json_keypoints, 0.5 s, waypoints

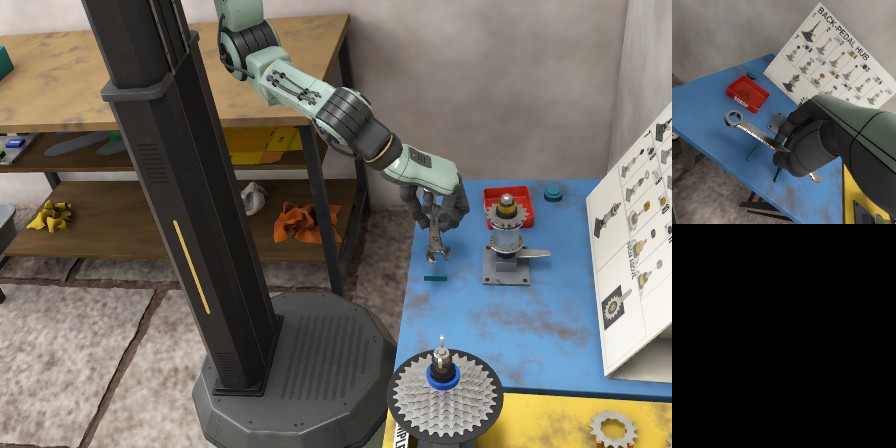R 421 -243 917, 0 0 -100, 100 7 0, 12, tips 20 41 148, 31 72 149, 8 72 149, -14 51 68. Base. Camera 491 -1179 1679, -20 76 -62, 98 14 -14
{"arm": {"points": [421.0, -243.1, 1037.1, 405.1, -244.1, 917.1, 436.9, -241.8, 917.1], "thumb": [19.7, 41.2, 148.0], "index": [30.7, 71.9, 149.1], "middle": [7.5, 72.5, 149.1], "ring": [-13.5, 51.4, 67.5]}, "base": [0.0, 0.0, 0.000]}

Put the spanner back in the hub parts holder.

{"arm": {"points": [420.1, -242.5, 982.4, 410.3, -243.5, 862.4, 430.3, -242.1, 862.4], "thumb": [22.0, 64.6, 140.1], "index": [28.7, 60.7, 145.7], "middle": [7.4, 62.3, 144.4], "ring": [-13.5, 50.6, 68.0]}, "base": [0.2, 0.0, 0.000]}
